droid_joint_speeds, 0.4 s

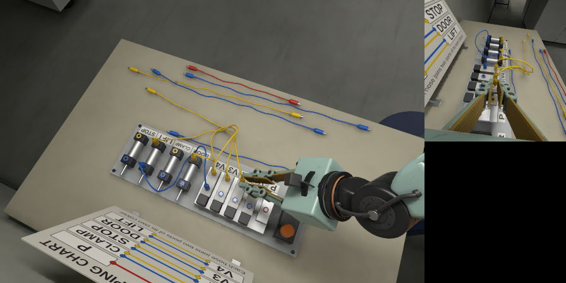R joints -56 47 104 -87 34 134, 683 638 117, 67 -1 -74, -1 -100 1, 12. Torso joints 145. Camera 647 814 839, 22 -31 -92, -90 -42 -8

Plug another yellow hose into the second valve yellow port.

[-0.02, 0.05, 0.04, -0.22, 0.08, 0.23, 1.00, 0.000]
